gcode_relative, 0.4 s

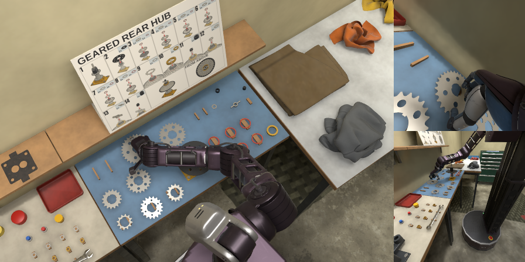R 551 -88 833, 0 0 -100, 99 -16 0, 30, tips 12 10 91, 13 69 91, 5 36 62, -8 33 55, -18 33 50. Base. Camera 14 114 2256, 30 -26 -92, -67 -74 -1

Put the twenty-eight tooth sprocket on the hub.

G91 G1 X-2.2 Y4.8 Z-15.7 A-0.2 B-0.3 C-8.2 S30.4
